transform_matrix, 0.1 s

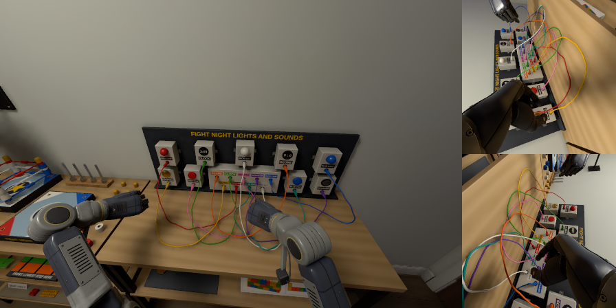R 497 -72 144, 72 -24 -65, 31 95 0, 8, tips 15 31 124, 15 63 126, 7 44 74, -10 40 66, -21 39 59. L 499 375 146, 73 23 -64, -30 95 0, 8, tips 15 -31 124, 16 -63 125, 7 -43 74, -10 -40 66, -22 -39 59. Base. Camera 121 8 627, 84 7 -54, 8 -100 0
right matrix: -0.617 0.310 0.723 0.497 0.200 0.951 -0.238 -0.072 -0.761 -0.002 -0.648 0.144; gripper: 0.008; thumb: 0.015 0.031 0.124; index: 0.015 0.063 0.126; middle: 0.007 0.044 0.074; ring: -0.010 0.040 0.066; little: -0.021 0.039 0.059
left matrix: -0.613 -0.302 0.730 0.499 -0.192 0.953 0.233 0.375 -0.766 0.003 -0.643 0.146; gripper: 0.008; thumb: 0.015 -0.031 0.124; index: 0.016 -0.063 0.125; middle: 0.007 -0.043 0.074; ring: -0.010 -0.040 0.066; little: -0.022 -0.039 0.059
base: 0.000 0.000 0.000

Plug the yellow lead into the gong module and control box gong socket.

right matrix: -0.611 0.310 0.728 0.498 0.200 0.951 -0.238 -0.072 -0.766 0.000 -0.643 0.144; thumb: 0.015 0.031 0.125; index: 0.015 0.064 0.126; middle: 0.007 0.044 0.075
left matrix: -0.615 -0.301 0.729 0.500 -0.193 0.953 0.232 0.375 -0.765 0.002 -0.644 0.145; thumb: 0.015 -0.030 0.124; index: 0.015 -0.063 0.125; middle: 0.006 -0.043 0.074; ring: -0.010 -0.040 0.065; little: -0.021 -0.039 0.059
